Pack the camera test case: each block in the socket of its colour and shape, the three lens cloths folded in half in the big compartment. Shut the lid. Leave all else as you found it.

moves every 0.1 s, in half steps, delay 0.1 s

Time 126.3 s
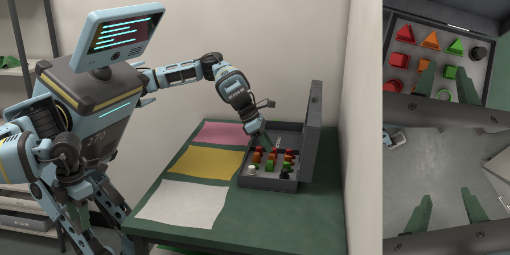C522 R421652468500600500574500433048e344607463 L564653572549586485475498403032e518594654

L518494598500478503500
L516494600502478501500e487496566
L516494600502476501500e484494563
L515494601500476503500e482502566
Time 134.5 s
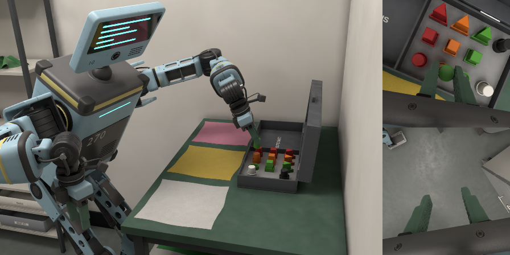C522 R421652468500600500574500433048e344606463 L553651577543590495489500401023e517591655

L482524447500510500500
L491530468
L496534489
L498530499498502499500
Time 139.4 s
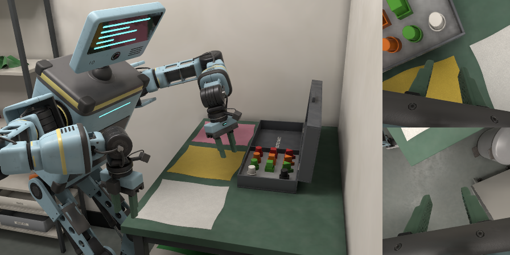C522 R452655483500600500588500453048e380598459 L524655566520597486416510446041e517591650

R544504520501490498500 L464506495509534505500e499498489
R544504520501490498500 L461506495509534505503
R542504521500490500500 L463504497509534505500
R542506521500490500500 L463506497510534506500
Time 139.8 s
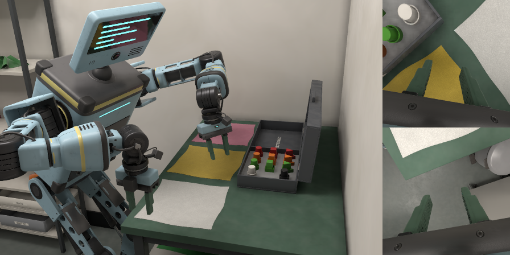C522 R462656487500600500592500460048e390597460 L516656565513598488405509471045e517591647

R539504519500492500500 L464506495509532508500
R536504516500492500500 L464506495508532507503
R532502515498492499500 L463506497509534505500
R528502514498494499500 L463504497509534505500
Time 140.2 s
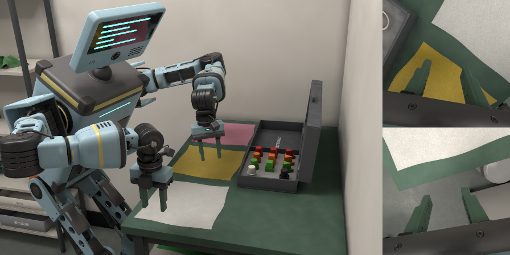C522 R469657491499600500594501465048e397597462 L509658564507599492400506493048e517592645

R525502511500496500500 L464504498509532505500e497498479
R520502510501496498500 L469504499509530505500e497498482
R515502508501496498500 L473504497507524504500e497498482
R510502506 L479502497505518504500
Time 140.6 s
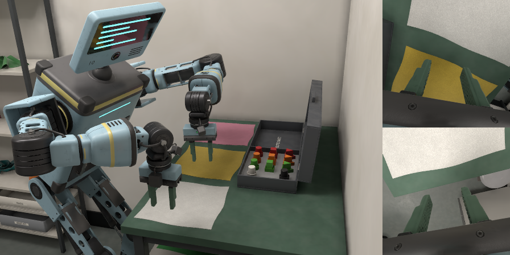C522 R475657494500600500595500469048e403598464 L501659564502600497402503518048e517593640

R507500504500498500500 L486502498503512503500
R506502502 L493502499503508503500
R504500501 L497500500
hold
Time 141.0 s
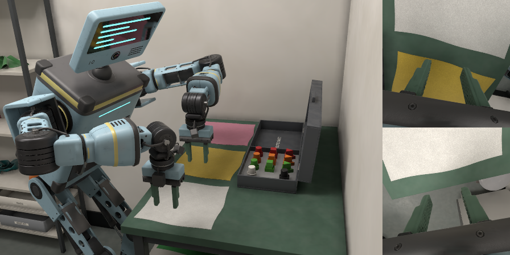C522 R477658495500600500596500471048e405598465 L498659564500600500404500529048e517593638

hold
L500500500
hold
R502506504 L498506496
R502512510 L495512490
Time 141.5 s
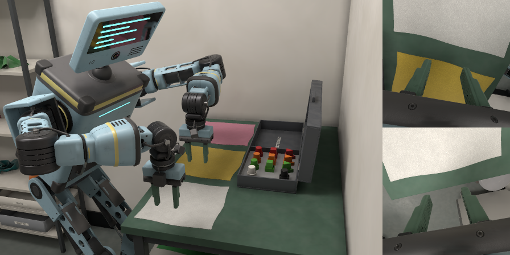C522 R477658495500600500596500471048e405598465 L498659564500600500404500529048e517593638

R504522520500498500500 L492522482
R507530525e519504509 L490530475
R509536529 L488536471498498499500
R510534531 L488536471
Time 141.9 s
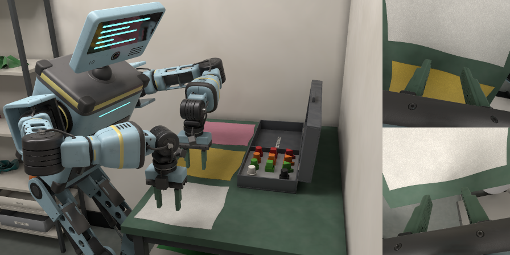C522 R478663499500600500596500472048e408599466 L496665559500600500404499528048e516595634

R509536529500498500500 L488536471
R509536526 L490536472e492514466
R504534520 L493534481
R504530511 L494532489
